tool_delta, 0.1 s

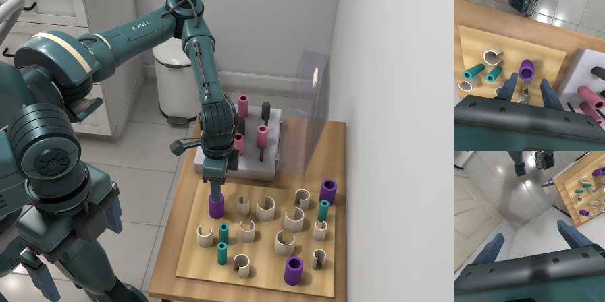R -185 597 391, 0 100 0, 52 0 85, 110. L -21 940 800, 0 100 1, 15 -1 99, 48. Base. Camera 1040, 0 72 70, 100 0 0

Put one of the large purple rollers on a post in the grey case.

R500500500 L504494510501500500500 B500500500
